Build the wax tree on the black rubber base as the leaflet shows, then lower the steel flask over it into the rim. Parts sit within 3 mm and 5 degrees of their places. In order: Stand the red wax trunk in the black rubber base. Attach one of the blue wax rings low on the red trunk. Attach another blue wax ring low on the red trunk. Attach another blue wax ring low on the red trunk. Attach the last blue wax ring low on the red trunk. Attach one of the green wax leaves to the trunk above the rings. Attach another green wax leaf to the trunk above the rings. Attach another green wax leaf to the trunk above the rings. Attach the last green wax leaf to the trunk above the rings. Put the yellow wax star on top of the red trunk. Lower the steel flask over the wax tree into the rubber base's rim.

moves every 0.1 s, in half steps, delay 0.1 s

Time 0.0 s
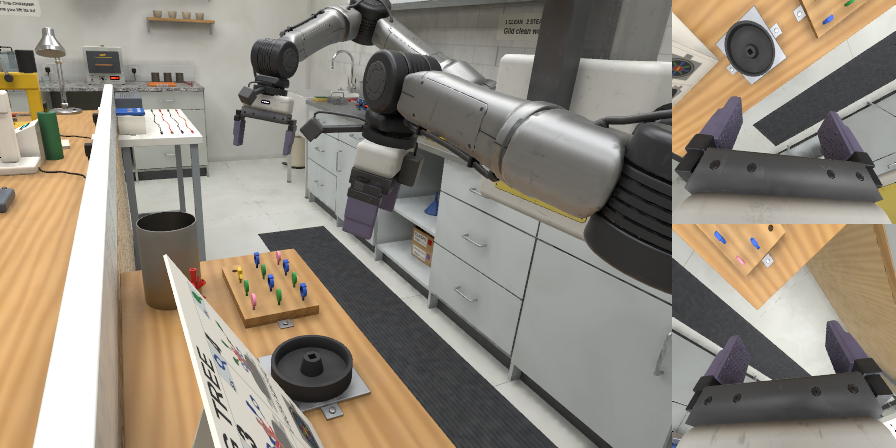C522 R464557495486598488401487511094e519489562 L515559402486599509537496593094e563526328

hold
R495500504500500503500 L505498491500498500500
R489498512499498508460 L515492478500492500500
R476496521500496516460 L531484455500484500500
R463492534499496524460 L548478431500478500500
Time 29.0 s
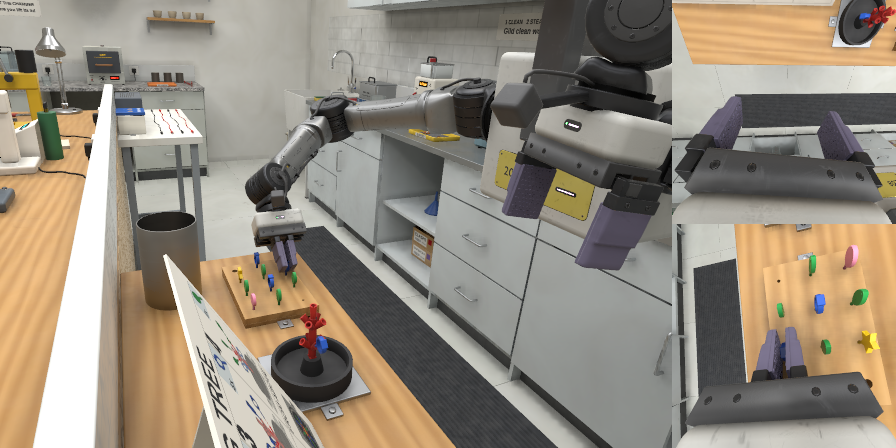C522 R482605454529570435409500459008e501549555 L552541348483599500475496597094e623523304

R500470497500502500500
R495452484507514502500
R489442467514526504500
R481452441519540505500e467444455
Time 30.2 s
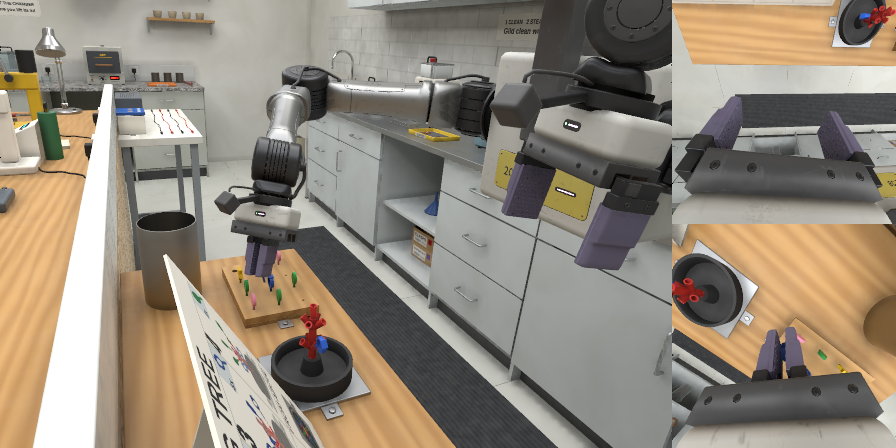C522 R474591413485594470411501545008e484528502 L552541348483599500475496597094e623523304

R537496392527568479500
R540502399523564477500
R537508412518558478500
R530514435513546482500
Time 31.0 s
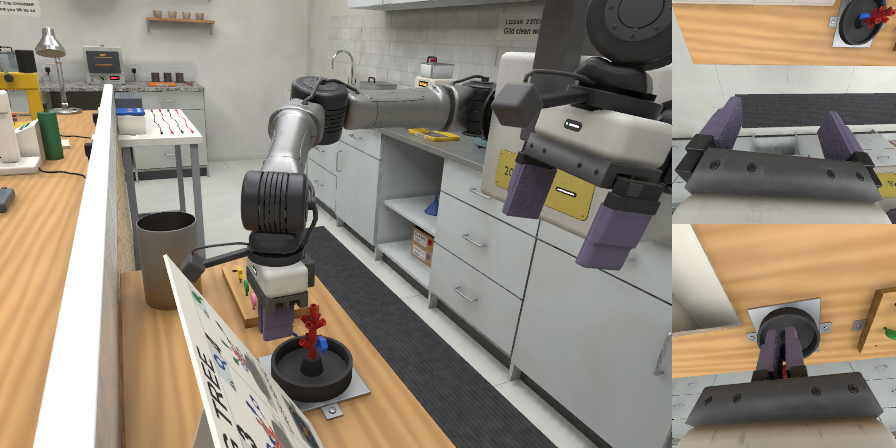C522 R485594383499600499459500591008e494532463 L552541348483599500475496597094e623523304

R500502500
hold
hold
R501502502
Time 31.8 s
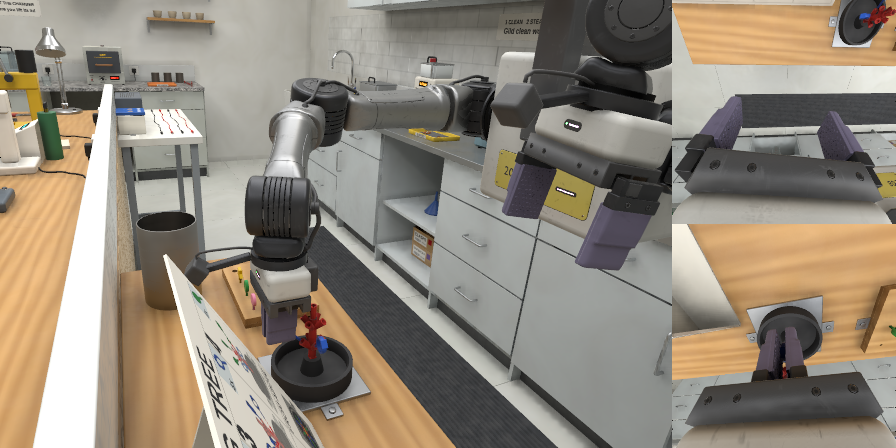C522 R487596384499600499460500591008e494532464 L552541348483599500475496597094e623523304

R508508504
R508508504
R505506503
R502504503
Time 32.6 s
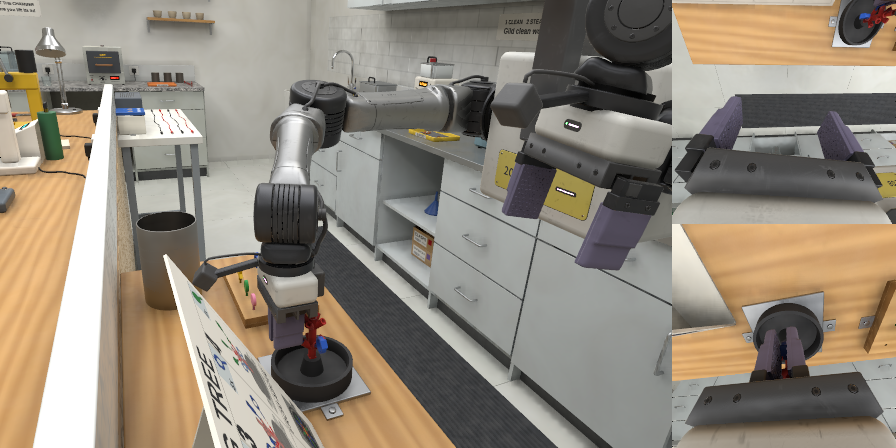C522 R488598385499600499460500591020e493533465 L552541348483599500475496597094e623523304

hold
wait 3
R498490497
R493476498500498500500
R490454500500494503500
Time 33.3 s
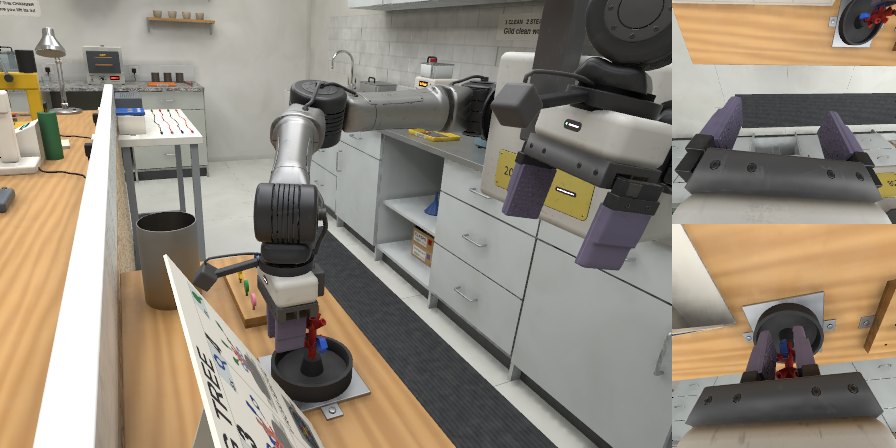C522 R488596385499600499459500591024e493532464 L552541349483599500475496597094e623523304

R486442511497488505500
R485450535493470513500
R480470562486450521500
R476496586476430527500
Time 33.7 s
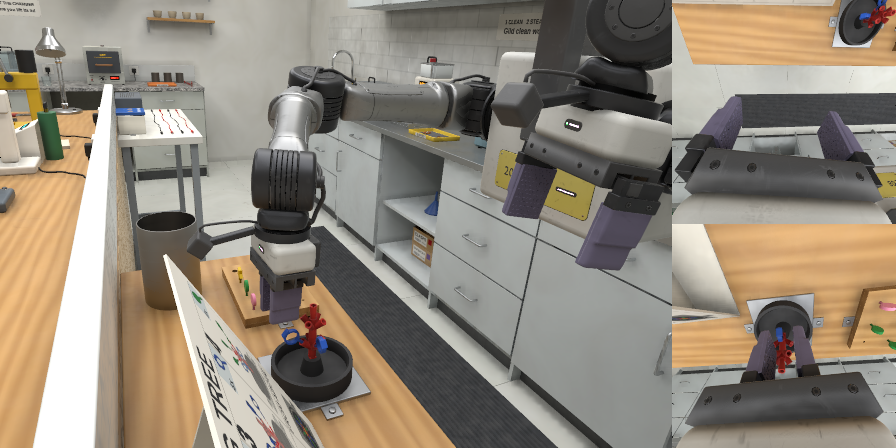C522 R485586389492600495445500584024e490525475 L552541348483599500475496597094e623523304

R476514601468418528500e465502661
R478524607462412526500e477522677
R481524605459412520500e495532683
R487522590463424511500e508532652
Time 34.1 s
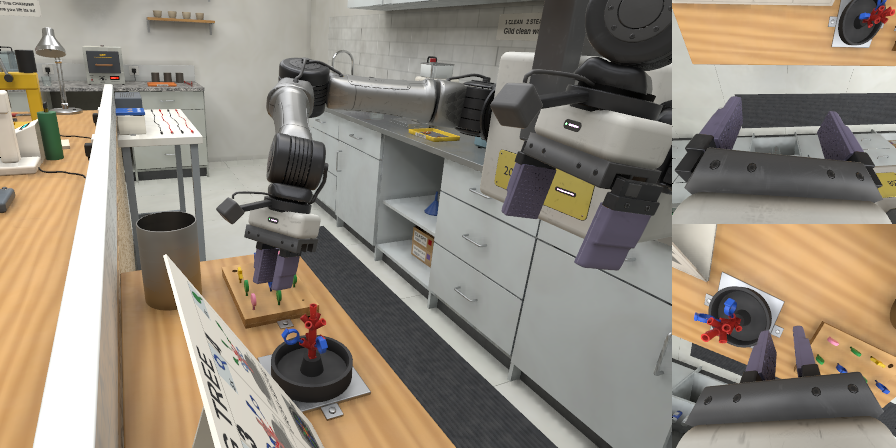C522 R479589413488590459405501530024e485528511 L552541349483599500475496597094e623523304

R490518574468436505500e517536622
R491512563471444502500e520538596
R492522560473448498500e524560585
R493526562473448496500e529582572
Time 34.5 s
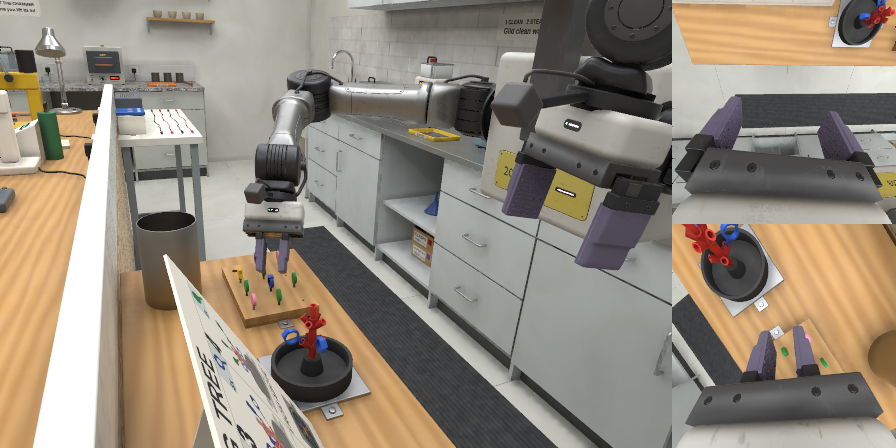C522 R478593427508579439401500488024e489537534 L552541348483599500475496597094e623523304

R495534561475450494500e533600558
R498542545482462497500e529584536
R498550527488476497500e518560513
R499542511494488499500
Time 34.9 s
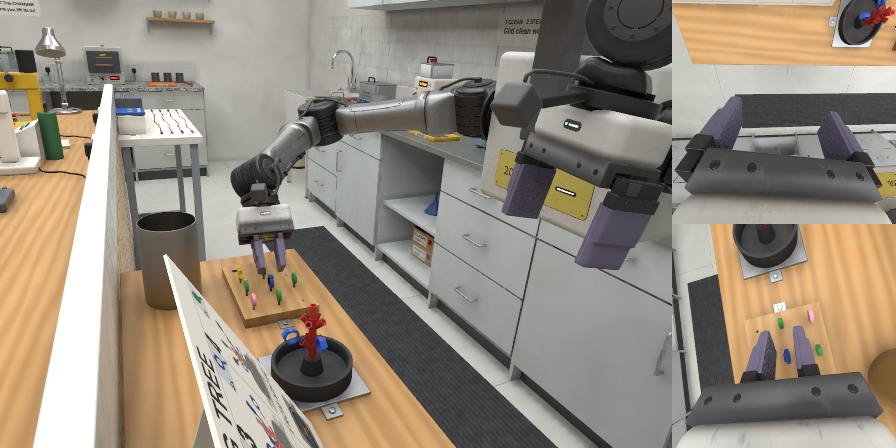C522 R477600437527570434407500462024e495554542 L552541349483599500475496597094e623523304

R500530503
R500516500
R500508500
hold
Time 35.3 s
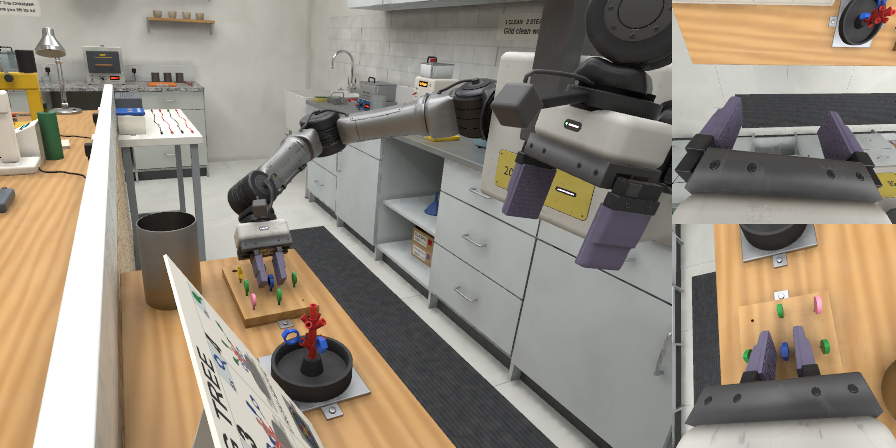C522 R477606438529569433409500459024e495556542 L552541348483599500475496597094e623523304

hold
hold
R502500499500500500483
hold
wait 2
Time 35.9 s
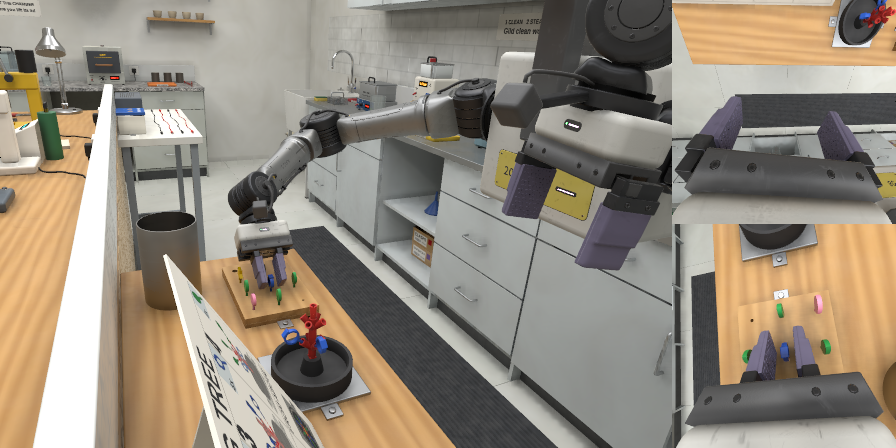C522 R477606438529569434409500460012e495556542 L552541348483599500475496597094e623523304

hold
hold
hold
R500500500500500500497
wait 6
R500494500
R500488500
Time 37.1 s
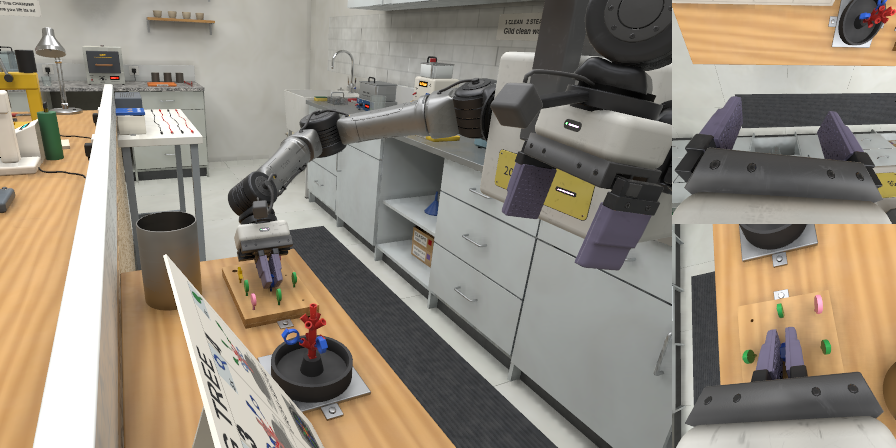C522 R477605438529569434409500460008e495556542 L552541348483599500475496597094e623523304

R498478501
R503470498501496502500
R529462482511476507500
R561458464520452512500
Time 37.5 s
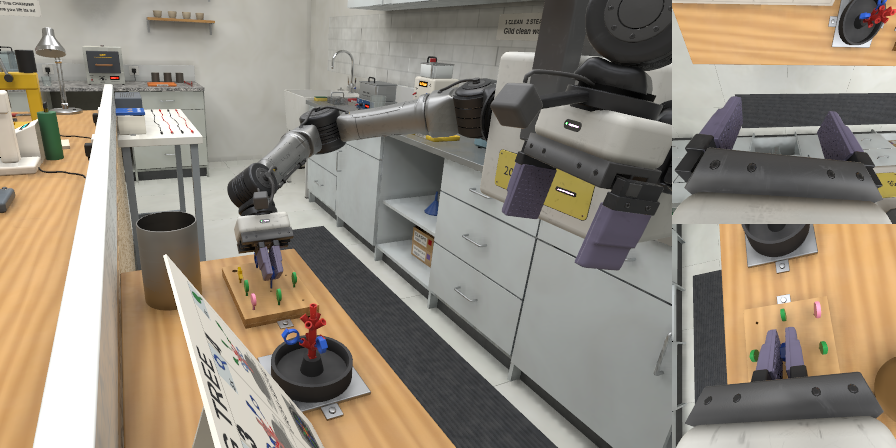C522 R481599436534573441414499449008e494553540 L552541349483599500475496597094e623523304

R587466449527430522500
R596478441530418528500
R592486432527414534500e466458361
R575486425521414539500e477452349
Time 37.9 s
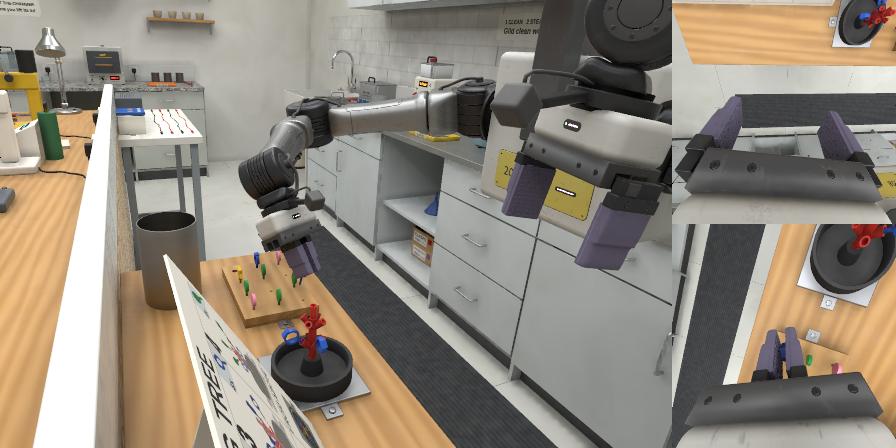C522 R498594425541588475450499413008e486545517 L552541348483599500475496597094e623523304

R557486411515412542500e492450335
R541486398509414544500e507460336
R531492398502418542500e521468353
R525498406496426537500e526472382
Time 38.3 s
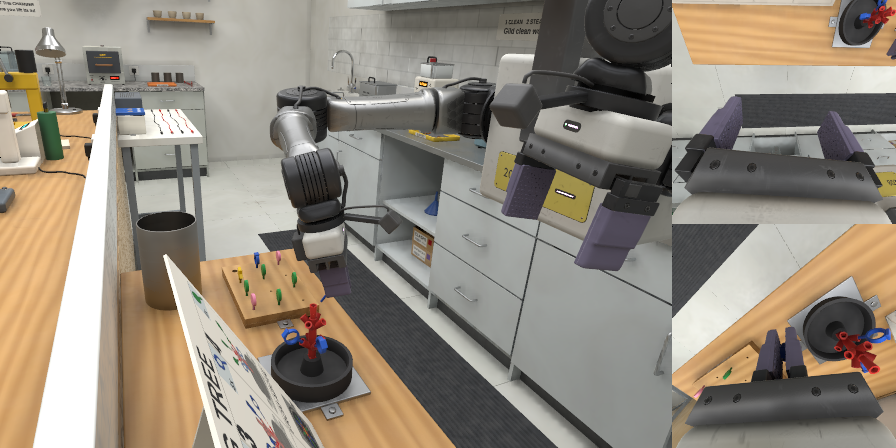C522 R508592405518598502511500401008e487537484 L552541348483599500475496597094e623523304

R514510430494444528500
R503518459494464518500
R499512483496482508500
R496508495
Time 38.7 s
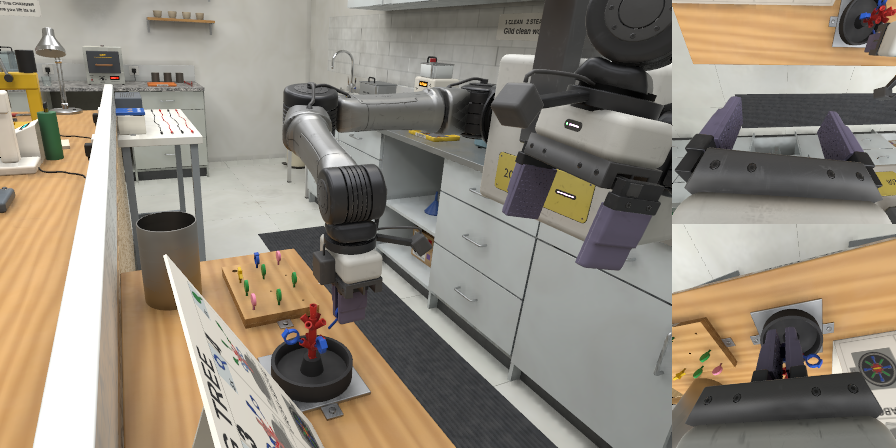C522 R509594394503600502540501408008e490535472 L552541348483599500475496597094e623523304

R497504500
hold
hold
hold
R500502500498500501500
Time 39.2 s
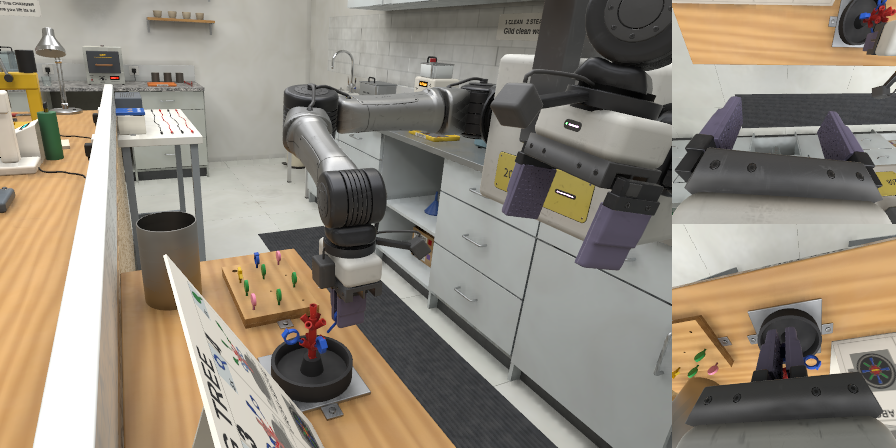C522 R509595394503600502540500408008e490535472 L552541348483599500475496597094e623523304

R497504500
R493506498
R492508496
R492510496
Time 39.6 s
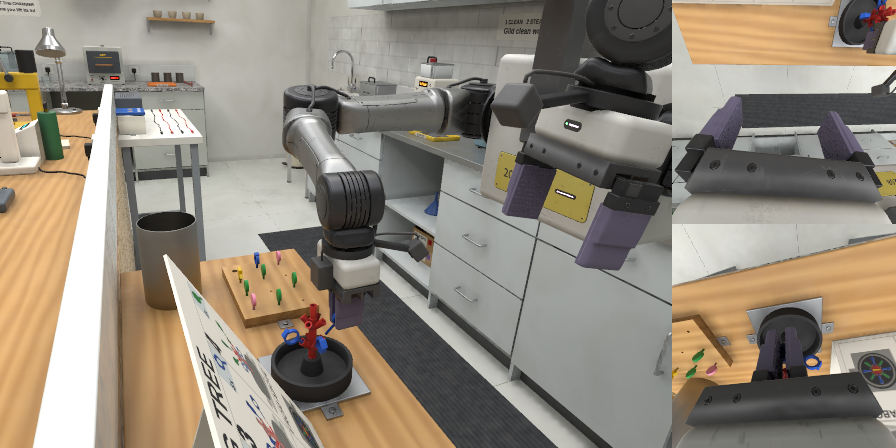C522 R508596394502600501540500408008e490536472 L552541348483599500475496597094e623523304

R492510496
R492508496
R493506498
hold
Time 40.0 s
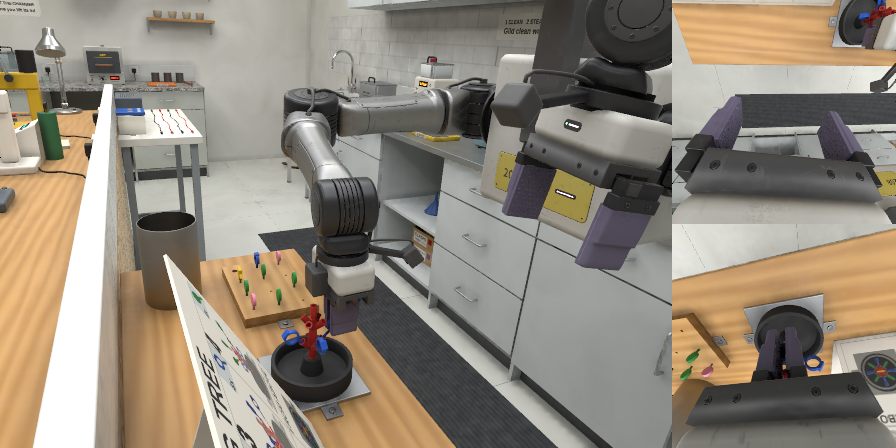C522 R506598393502600501540500408008e490537472 L552541348483599500475496597094e623523304

R499502498500500500516
hold
hold
hold
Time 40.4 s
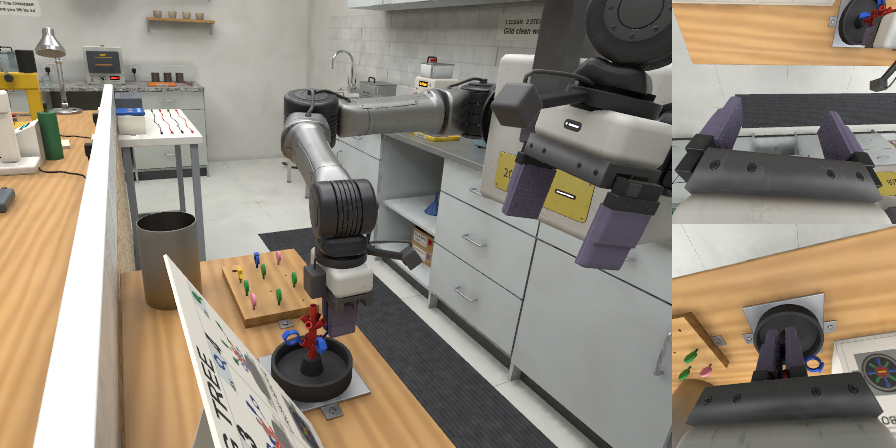C522 R506598393502600501540500408017e490537471 L552541348483599500475496597094e623523304

hold
hold
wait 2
R504490502500502500500
R507476505499506498500
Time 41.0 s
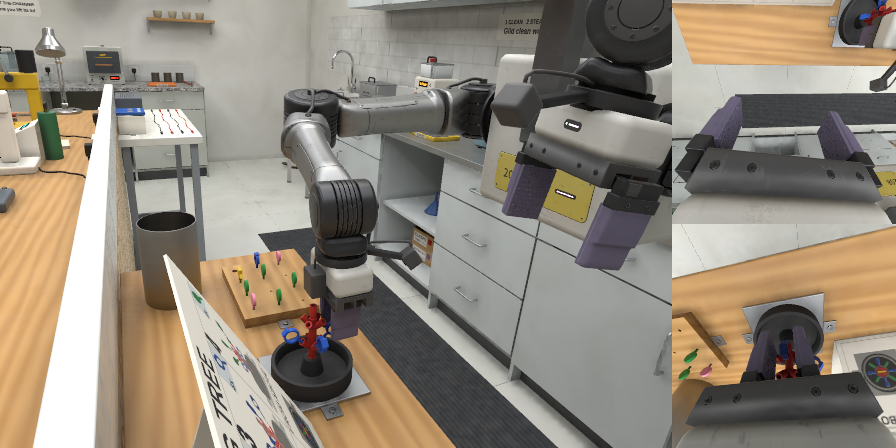C522 R506597393502600501540500408024e490537471 L552541348483599500475496597094e623523304

R508456507502522496500
R505442509502542493500
R498444517501566489500
R490458529502584486500
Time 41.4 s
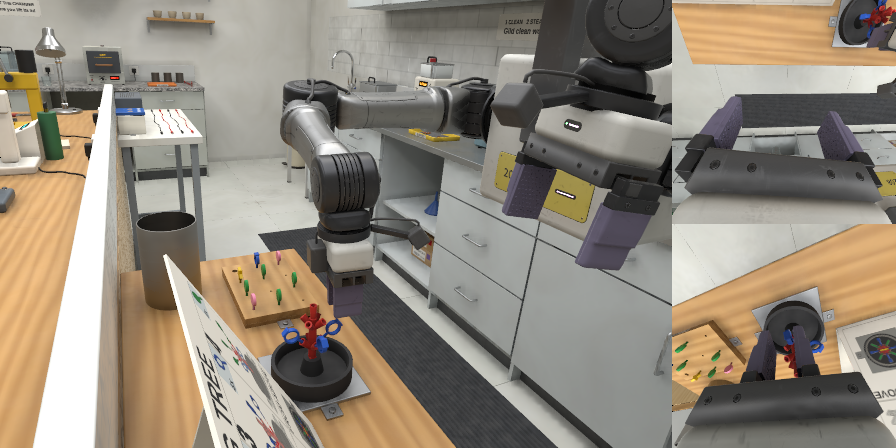C522 R507586396509600500504499400024e489532475 L552541348483599500475496597094e623523304

R478480540499596483500
R472498548495600484500
R467510552492602483500e481510592
R464510551490602485500e488506594
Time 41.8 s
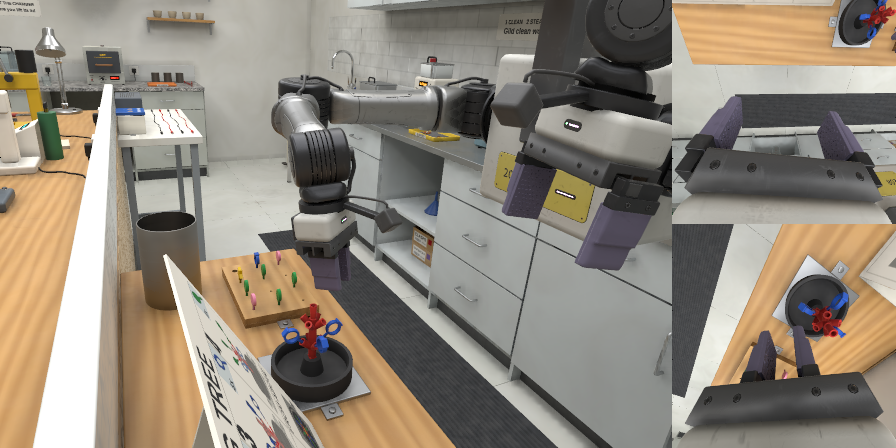C522 R501585406516598486435499424024e485533491 L552541349483599500475496597094e623523304

R463510553487602487500
R463512553485602491500
R463510553485602494500
R460512552483602495500
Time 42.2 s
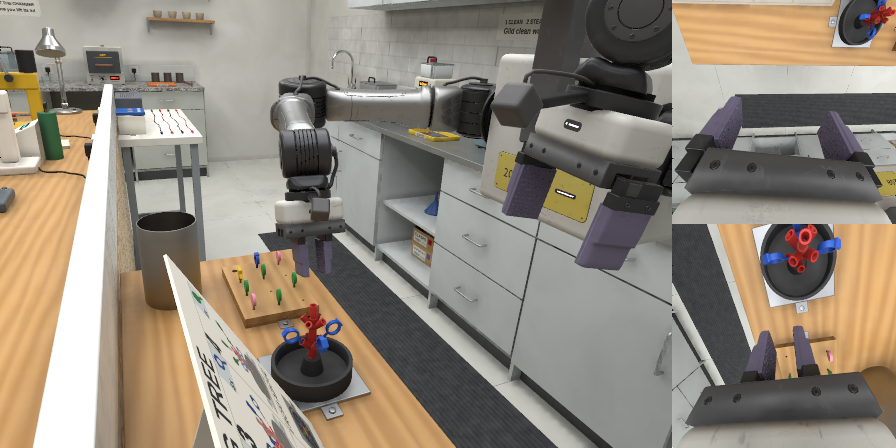C522 R493587417503594467401499488024e484535511 L552541349483599500475496597094e623523304

R458512554483602501500
R457510555484602502500
R458508556484604505500
R456510558485604510500e508516539
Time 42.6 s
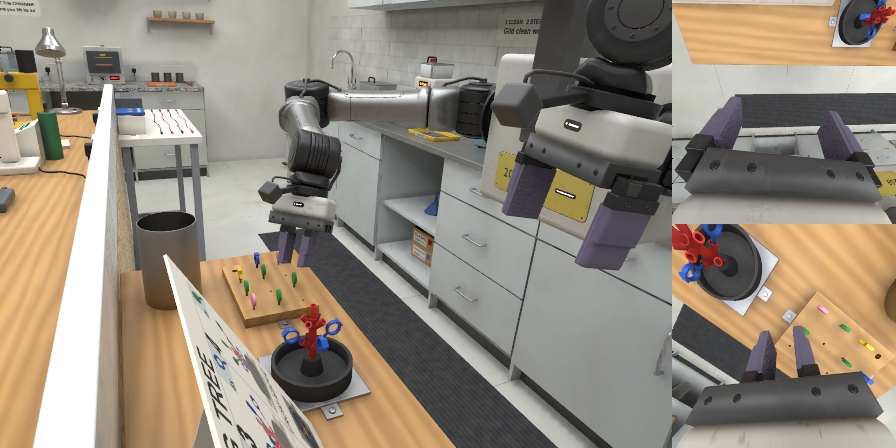C522 R485589428478590463414499551024e487538525 L552541349483599500475496597094e623523304

R456510560487604513500e506518521
R456510563490602513500e503518508
R457510565492602516500e501522494
R458510566495604517500e498520481
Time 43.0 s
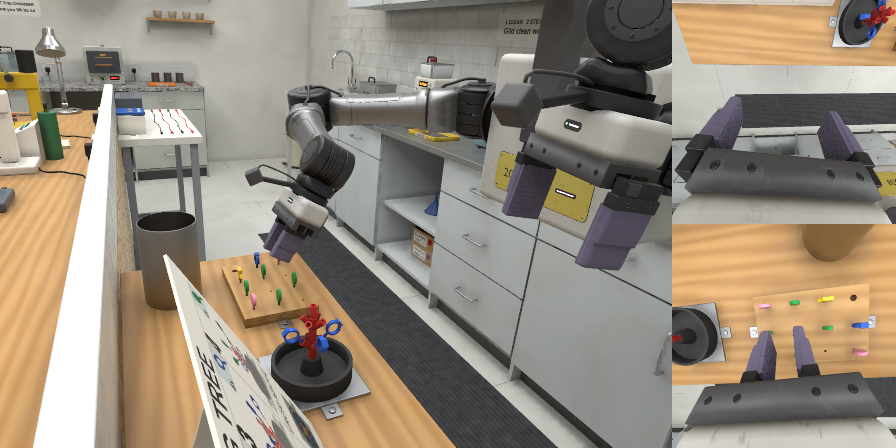C522 R476591441448584485471500596024e488542528 L552541348483599500475496597094e623523304

R461510567500604516500e496522473
R464510567504604518500e493506465
R468510569508602517500e488470453
R471510566510602515500e486438447
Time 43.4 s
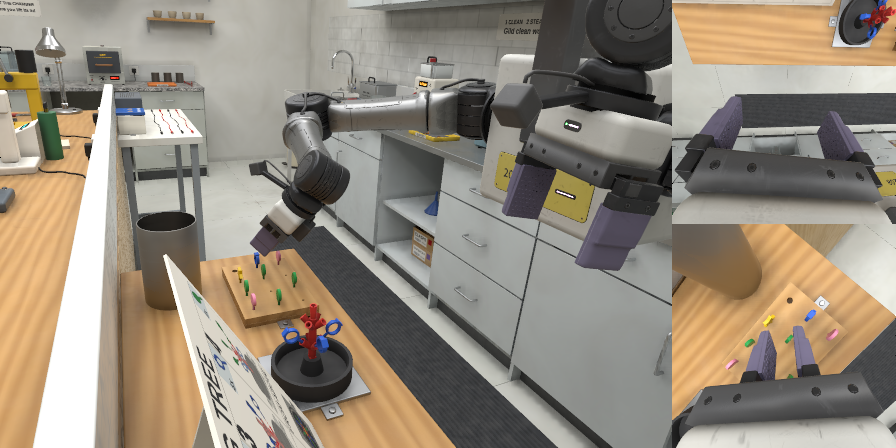C522 R467594457445576534552500585024e486542522 L552541348483599500475496597094e623523304

R475516561512596511500e488440443
R483526549512586508500e494458444 Le502498499
R491538533509564505500e495490455
R497544515505540503500
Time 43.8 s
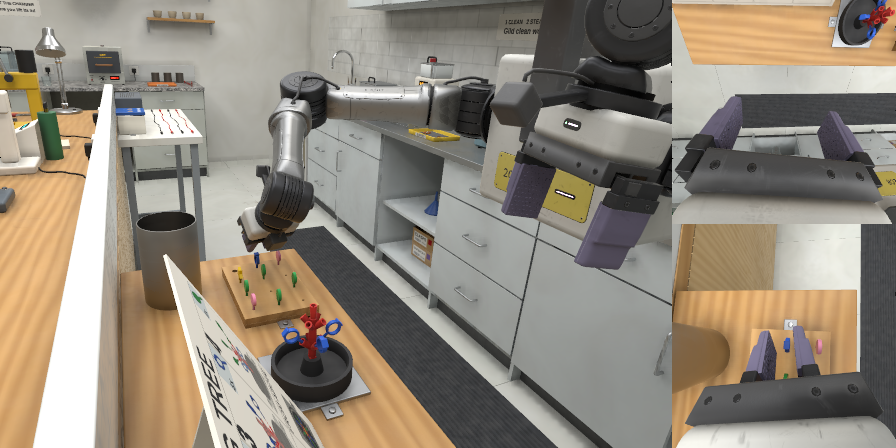C522 R464600466468570564589500545024e485534512 L552541348483599500475496597094e622524304

R501540507504520502500
R501528502
R499516498500500500500
R499508498
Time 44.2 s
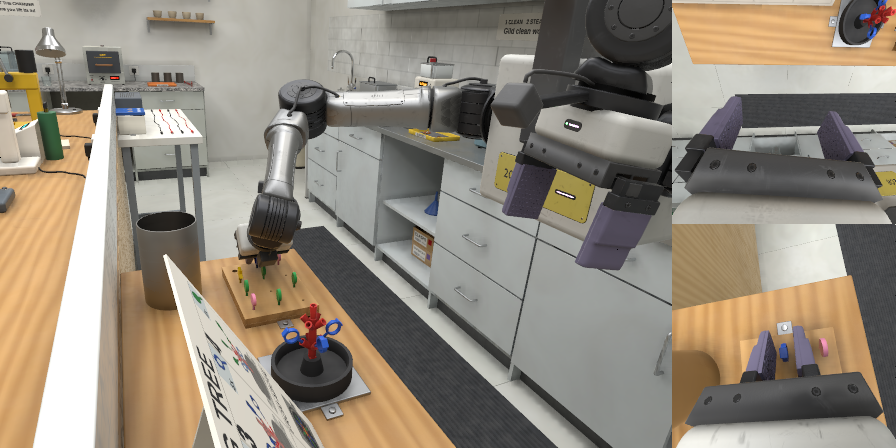C522 R464606467471569567592500540024e484538509 L552541348483599500475496597094e622524304

hold
hold
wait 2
R499500498500500500483
hold
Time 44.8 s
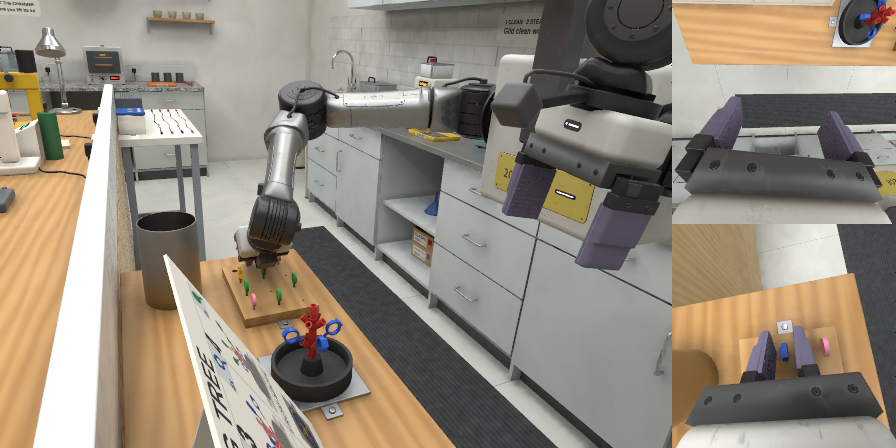C522 R464606467471569567592500540024e484538509 L552541348483599500475496597094e622524304

R500500500
hold
hold
hold
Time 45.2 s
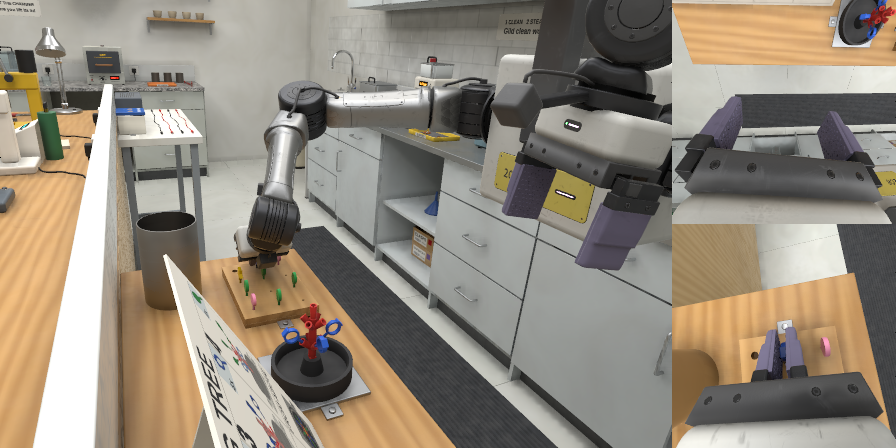C522 R464606467471569567592500540008e484538509 L552541348483599500475496597094e622524304

hold
R500500500500500500497
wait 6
R500494500
R500488500
R500478500
R500470497497500500500e498468501
R504454486493500498500e500448497
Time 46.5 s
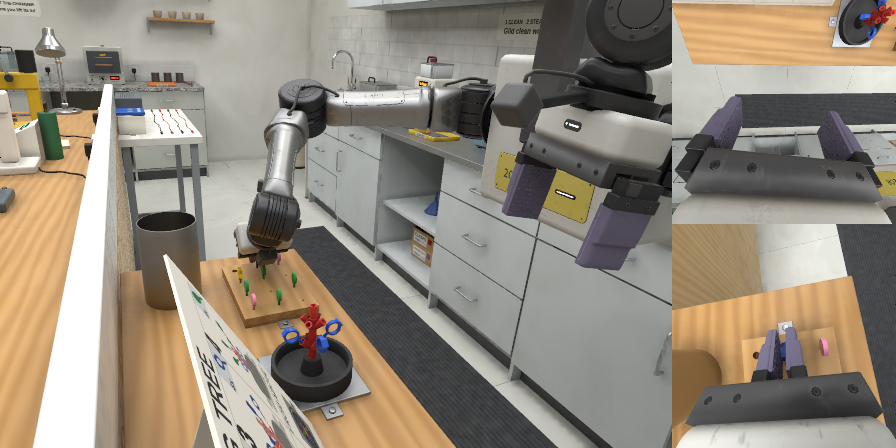C522 R464602467471569566591500540008e484535510 L552541348483599500475496597094e622524304

R512444470488500494500e501446492
R524456443478500489500e502452480
R535476419472500487500e501470463
R544492398468500485500e501494456
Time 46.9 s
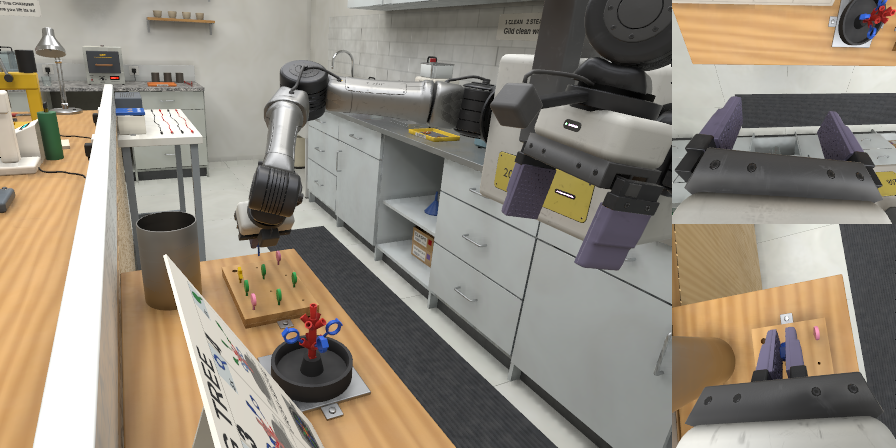C522 R467593458475578558591500541008e485525505 L552541349483599500475496597094e622524304

R548500387465500485500
R549504385465500485500
R548504387465500485500
R547504386465500485500
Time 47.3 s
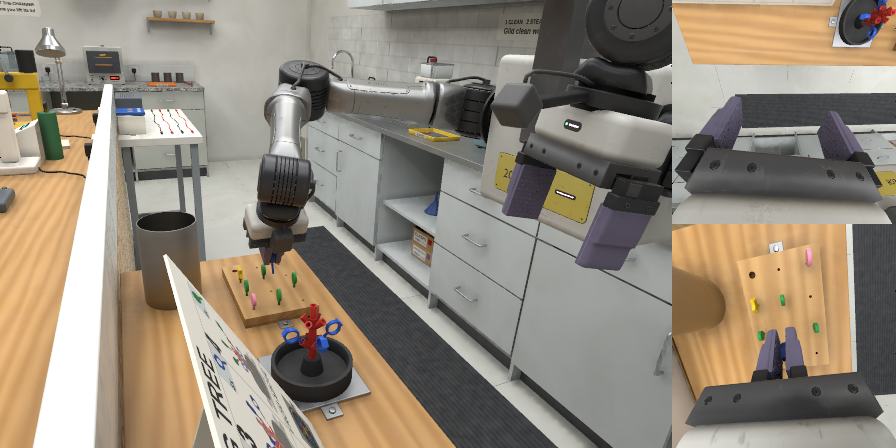C522 R478593434484592536591500541008e485529495 L552541348483599500475496597094e622524304

R549504385463500483500
R548502390466500483500
R544504401470498485500
R533506423477498490500
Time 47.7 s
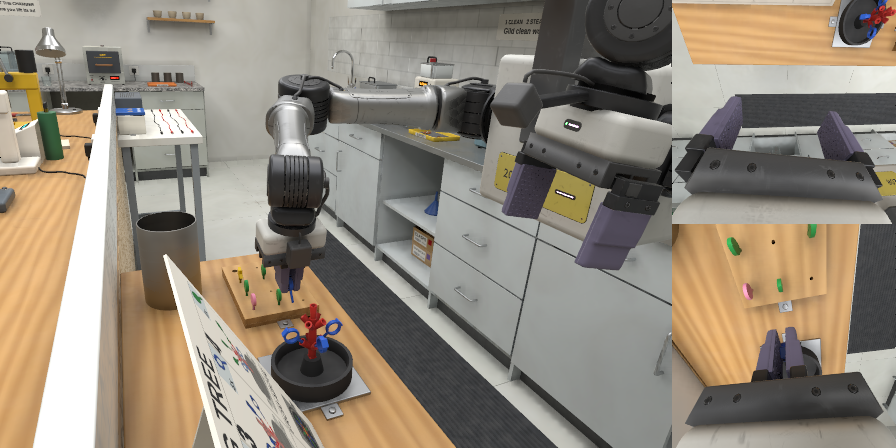C522 R489594409497599511591499541008e487534484 L552541348483599500475496597094e622524304

R522506447482500494500
R509504473
R503502490
R500502497
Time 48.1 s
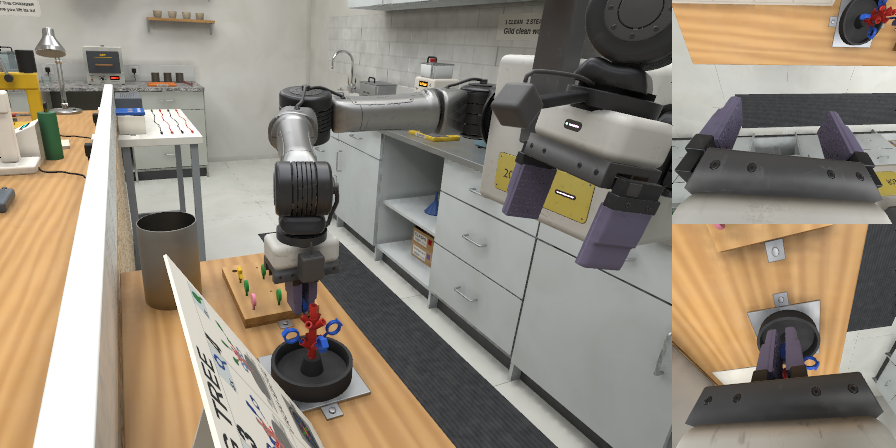C522 R492594401499600503591499541008e488537480 L552541348483599500475496597094e622524304

hold
hold
hold
R500502500
R500504497
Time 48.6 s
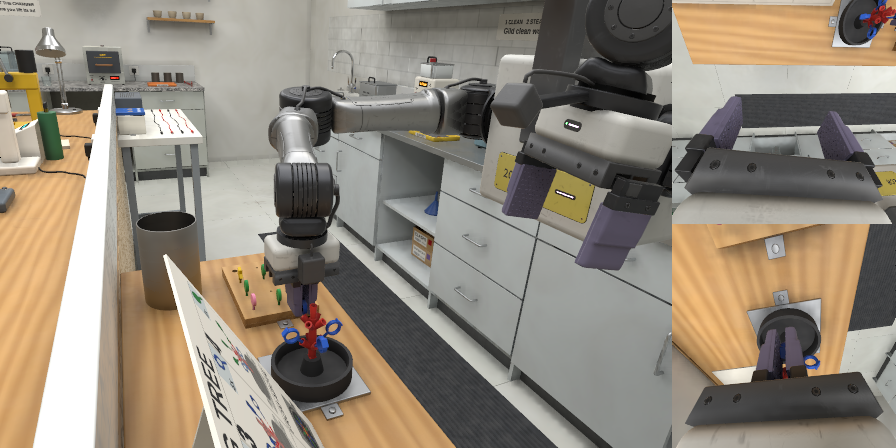C522 R492595401499600503591499541008e488537480 L552541348483599500475496597094e622524304

R502506493
R504508492
R504510492
R504510492
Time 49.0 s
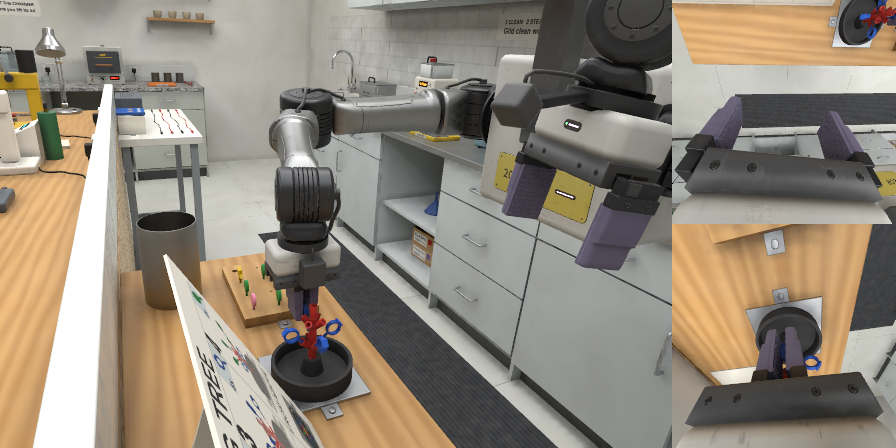C522 R492596399499600503591499541008e488538479 L552541348483599500475496597094e622524304

R504508492
R503506495
R502504496
R500502497500500500516
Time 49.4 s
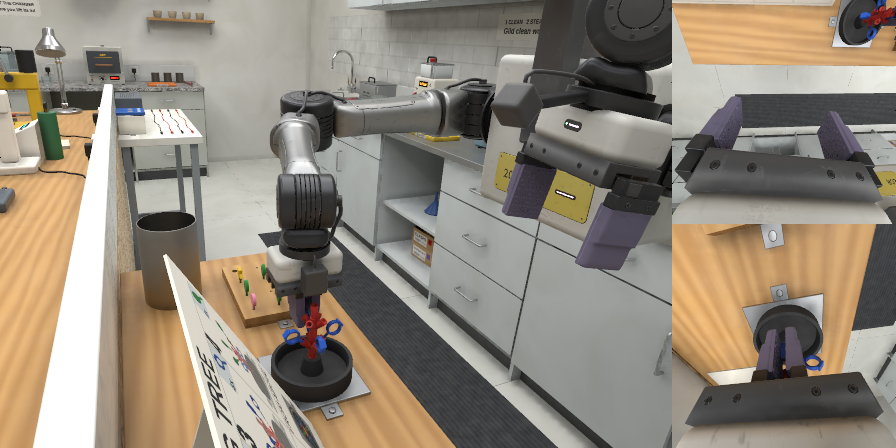C522 R493598398499600503591499541008e489539477 L552541348483599500475496597094e622524304

hold
hold
hold
hold
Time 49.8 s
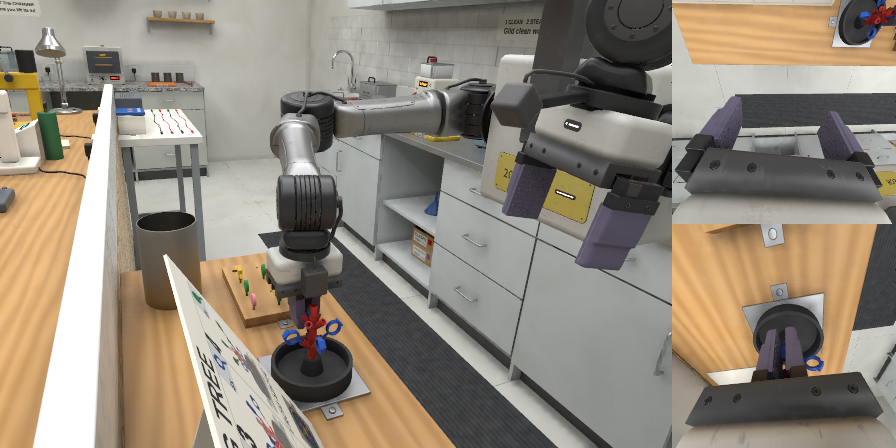C522 R493598398499600503591499541021e489539477 L552541348483599500475496597094e622524304

hold
hold
hold
R498490504500498500500
R496480508500494500500
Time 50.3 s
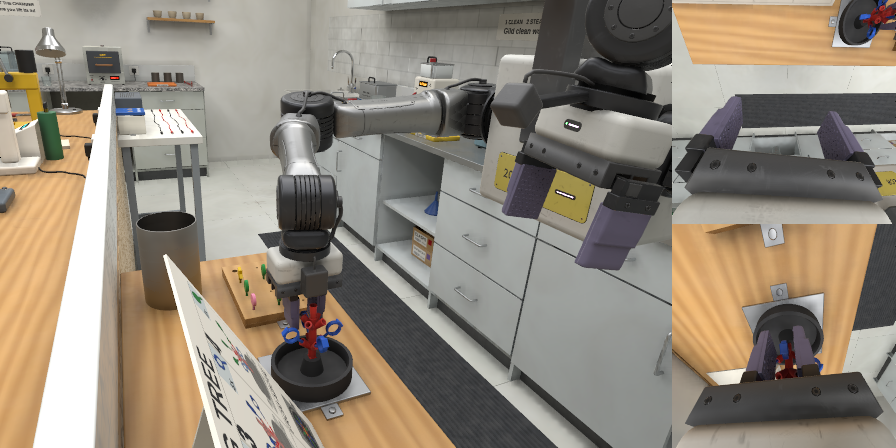C522 R493597398499600503591499542024e488539477 L552541348483599500475496597094e622524304

R494466512504478502500
R492460516509460505500
R489462524513436510500
R484474531515416516500
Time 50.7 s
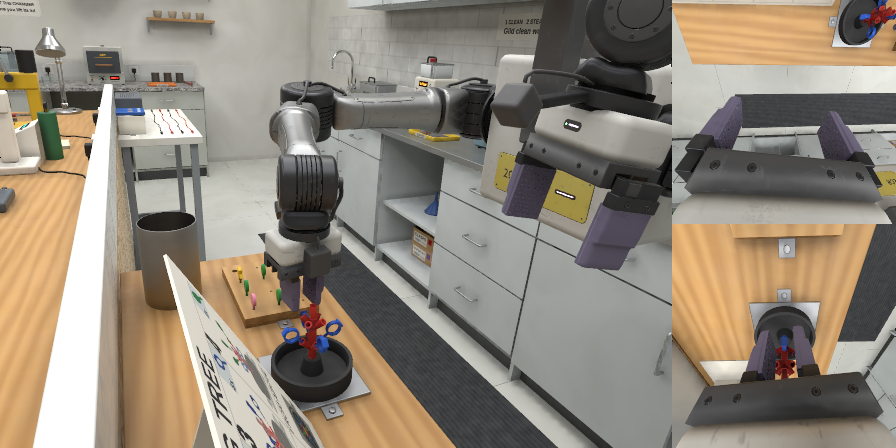C522 R491589403492599508570500571024e488533479 L552541348483599500475496597094e622524304

R480486536513406520500
R478496540513402523500
R475500543509400524500
R476500540504400525500
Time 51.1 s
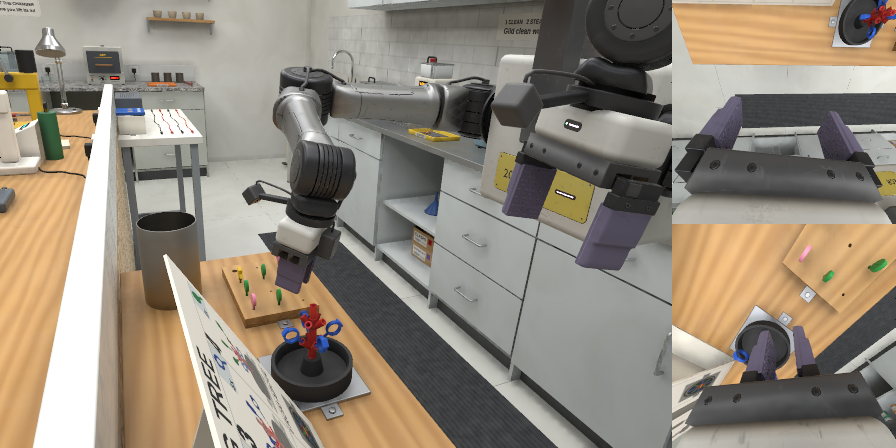C522 R487588410473596504515500599024e486527487 L552541348483599500475496597094e622524304

R479500537497400525500
R480500536494400525500e492490596
R482500535490400523500e497496605
R483500534485400520500e504500617
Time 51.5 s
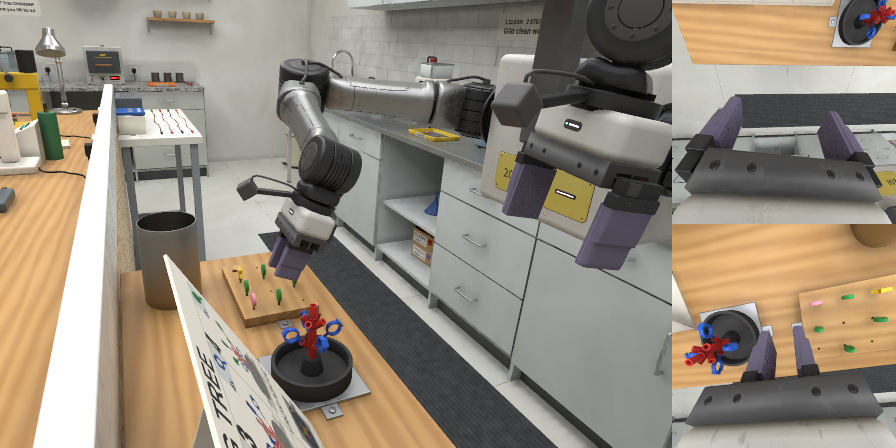C522 R482588418464589471437500578024e485525506 L552541348483599500475496597094e623523304

R489502534482402517500e510508622
R491500533480404513500e517498604
R493502523482420509500e515490577
R496508514484438505500e511494543
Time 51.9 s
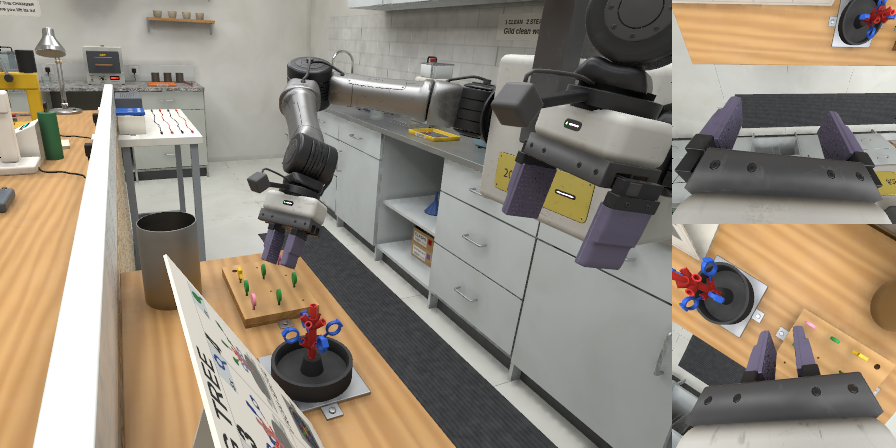C522 R480588424482581444405500531024e487525527 L552541349483599500475496597094e622524304

R502514509486448501500
R502516509488450502500
R502522509488452502500e504548525
R502530503487450500500e505586522
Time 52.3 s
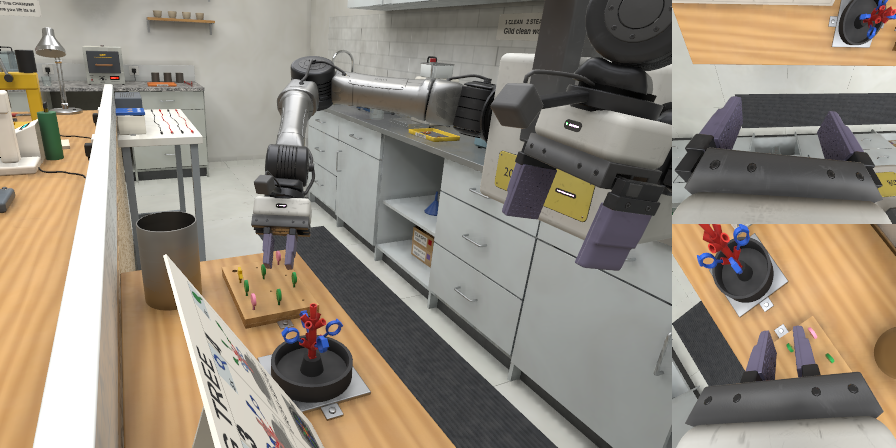C522 R480592426506574434400500491024e489529533 L552541349483599500475496597094e623523304

R507538502488450497500e508608517
R507542502488456497500e508596504
R506550501489464499500
R503546500494476499500
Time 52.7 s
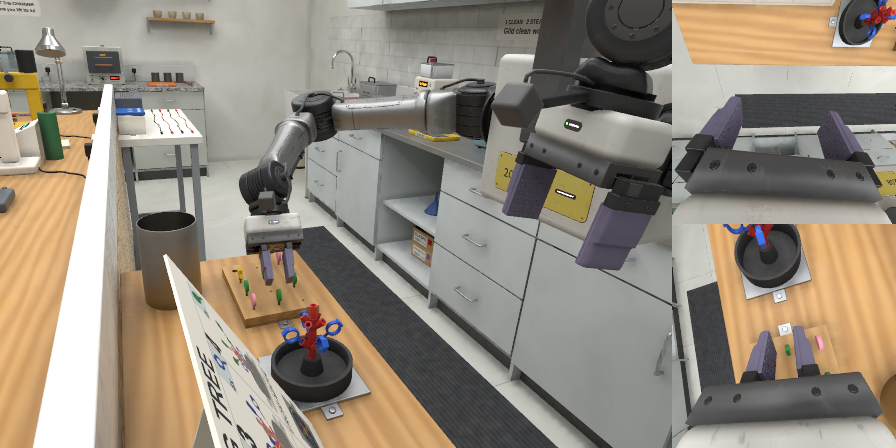C522 R482601427526569433407500464024e490549534 L552541348483599500475496597094e622524304

R502534499497488500500
R500520500
R500510500
hold
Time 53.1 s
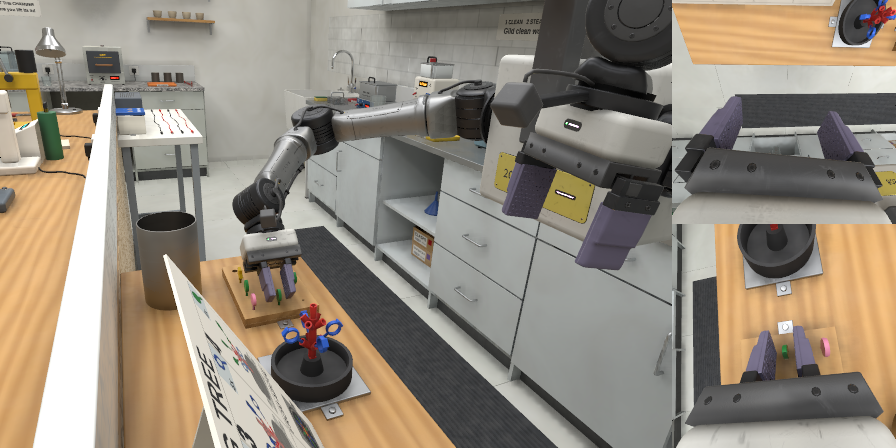C522 R482606426530568433409500459024e490553533 L552541349483599500475496597094e622524304

R500502500
hold
hold
R500500500500500500482
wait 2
